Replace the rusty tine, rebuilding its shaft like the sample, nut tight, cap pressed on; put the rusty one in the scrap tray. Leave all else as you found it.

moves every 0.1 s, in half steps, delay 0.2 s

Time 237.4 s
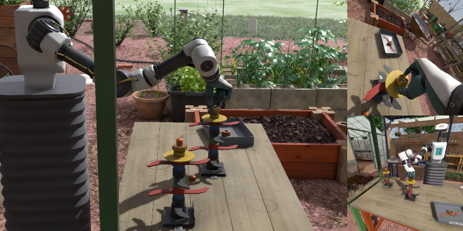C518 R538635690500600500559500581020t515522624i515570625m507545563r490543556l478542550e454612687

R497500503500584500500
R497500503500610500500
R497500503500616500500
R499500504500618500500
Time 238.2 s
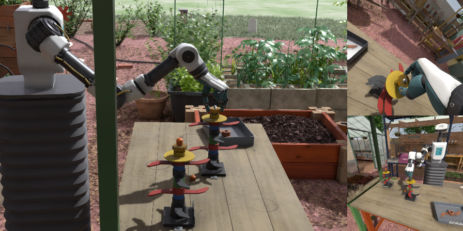C518 R538635690500600501600500492020t513522624i515570625m507545563r490543556l478542550e447627699

R499502501499618501500
R497502503499616501500
R497502503499610501500t504518496i502483495
R497502503497582500500t502508499i501492499
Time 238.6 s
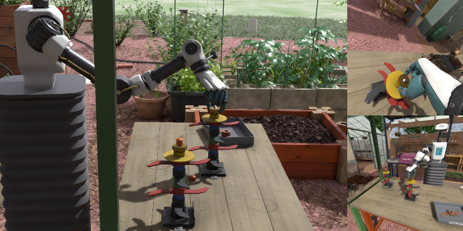C518 R539635690500600501565501424021t513522624i515569625m507545563r490543556l478542550e451623714

R496502504499544501500t500499500i500501500
Rt500497500i500502500
R494500503500500500500t500495500i500504500
R496498501500470500500t501494500i500506500m500499504r500499502l500499501
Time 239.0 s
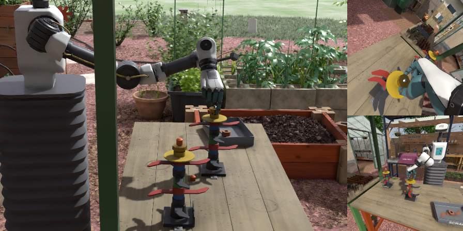C518 R538635690500600500515500401022t513521624i515571625m507545563r490543556l478542550e458611719

R496496501500432500500t501497500i500506500m500498507r500500504l501498505
R496496501500404500500t502499500i500503500m500498508r500499504l500498504
R496494501499392499500t501500500m500500506r500497504l500500505
R496496501499388499500m500501504r500498504l500499504
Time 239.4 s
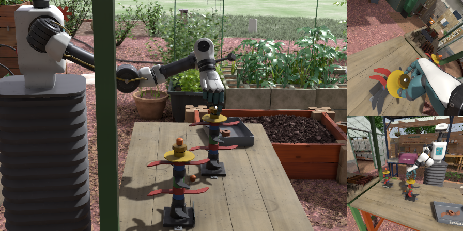C518 R538636690499600501533501406030t514516624i515577625m507544567r490542558l478541552e455616718

R496496501500384500500m500501503r500499505l501499504
R497496503500384500500
R499496501501386499500
R499496501501384499500r500500501l500500501
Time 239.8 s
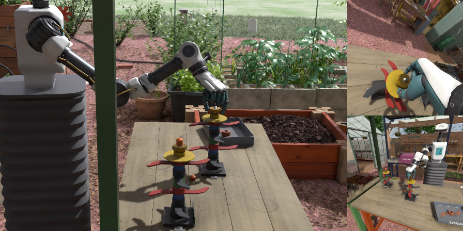C518 R538636690499600500588501453030t515515624i515578625m507544573r490540564l478539558e448627708

R496496501503384500500
R497496503501386501500t501505500i500495500
R499496501501386501500
R499496501503406500500t500505500i499495500
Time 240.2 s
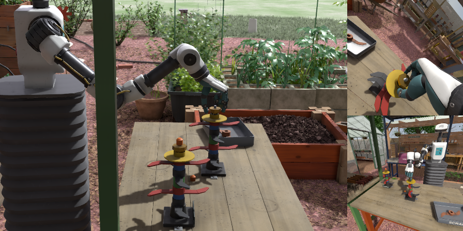C518 R538636690500600499596501528030t515515624i515578625m507544574r490540566l478539560e447625692

R497494503503444500500t500504500i500495500
R496494501501478499500t500504500i500495500
R496494501500492500500t500499500i500499500
R496496501500518500500t500507499i501493499m500500499r500500499l501500499
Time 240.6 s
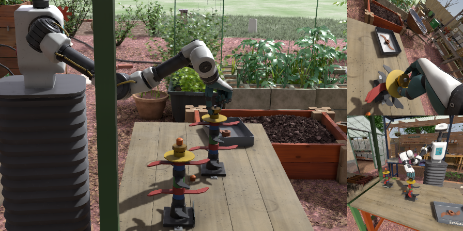C518 R538636690499600500563500578023t515520624i515572625m507544574r490540566l478539560e453613687

R497496503500560500500t501514497i502485496m500500497r500500497l501500497
R496498501500596500500t502520495i503479494
R496498501500612500500m500500497r500500497l501500497
R496496501499616499500t503520495m500500497r500500497l501501497
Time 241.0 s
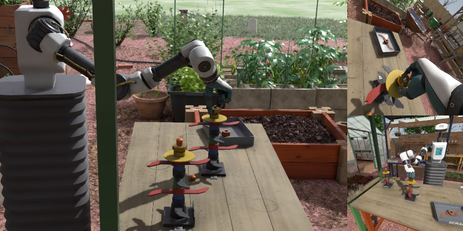C518 R538636690499600500572500569021t514521624i515571625m507544573r490540565l479539559e451616687

R497496503499616499500i502479494m500500497
R497496503499616501500m500500497r500500497l500500498
R497496503499616501500m500500497r500500497l500500498
R497496503499616501500
